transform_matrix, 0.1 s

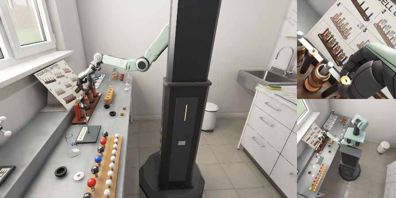R 196 691 162, -1 4 -100, -25 97 5, 19, tips 20 38 148, 31 74 149, 8 78 149, -13 49 74. Base. Camera -968 273 627, 90 -6 -44, -6 -100 1
matrix: -0.967 -0.253 -0.014 0.196 -0.254 0.966 0.044 0.691 0.002 0.046 -0.999 0.162; gripper: 0.019; thumb: 0.020 0.038 0.148; index: 0.031 0.074 0.149; middle: 0.008 0.078 0.149; ring: -0.013 0.049 0.074
base: 0.000 0.000 0.000

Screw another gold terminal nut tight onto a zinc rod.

matrix: -0.998 -0.064 -0.005 0.196 -0.064 0.997 0.046 0.691 0.002 0.046 -0.999 0.163; gripper: 0.003; thumb: 0.021 0.055 0.142; index: 0.029 0.065 0.146; middle: 0.008 0.069 0.145; ring: -0.013 0.050 0.071
